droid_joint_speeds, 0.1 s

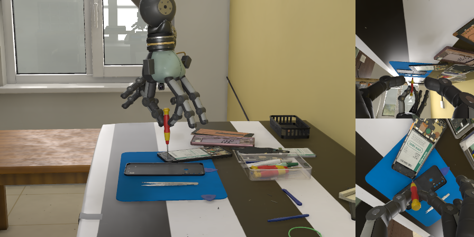R joints 97 -9 -122 109 -63 -6 -119, 348 39 800, 8 -8 -99, 81 -58 11, 5, tips 0 -13 144, 23 78 145, 0 10 146, -23 78 145. L joints 73 81 -116 111 -31 24 -64, 348 270 788, 0 -71 -71, 100 0 0, 29, tips 0 24 129, 23 -102 129, 0 -23 131, -23 -103 129. Torso joints 728. Base. Camera 321 -1054 1051, 4 97 -22, 100 -4 0

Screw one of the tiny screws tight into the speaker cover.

[-0.22, 0.09, 0.21, -0.18, -0.30, 0.10, 1.67, 1.00, 0.000, 0.000, 0.000, 0.000, 0.000, 0.000, 0.000, 0.000, 0.000, 0.000, 0.000, 0.000, 0.00, 0.00, 0.00, 0.00, 0.00, 0.00, 0.00, 0.77, 0.000, 0.000, 0.000, 0.000, 0.000, 0.000, 0.000, 0.000, 0.000, 0.000, 0.000, 0.000, 0.000, 0.000, 0.000, 0.00]
